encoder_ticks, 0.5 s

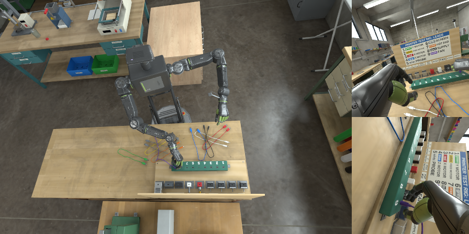R joints 61 0 -73 58 -2 -58 9, 688 1 74, 59 -56 -59, 70 72 2, 25, tips 15 27 124, 23 67 125, 7 67 125, -9 41 65, -22 40 59. L joints 51 94 -61 108 130 -12 -18, 500 385 228, 43 -45 -78, -88 0 -48, 13, tips 15 -27 125, 16 -67 126, 7 -43 74, -10 -40 66, -22 -39 59. Torso joints 464. Base. Camera 1019 145 1492, -46 -3 -89, 23 96 -15
2743,2049,1216,2708,2023,1386,2155,25,15,27,124,23,67,125,7,67,125,-9,41,65,-22,40,59,2623,3116,1352,3273,3521,1914,1846,13,15,-27,125,16,-67,126,7,-43,74,-10,-40,66,-22,-39,59,464,0,0,2048

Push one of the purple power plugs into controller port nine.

2759,2060,1292,2697,2175,1401,2100,25,15,26,124,23,67,125,7,66,125,-9,40,66,-21,39,60,2623,3116,1352,3273,3521,1914,1846,13,16,-27,125,15,-66,126,6,-43,74,-10,-40,66,-21,-39,59,464,0,0,2048
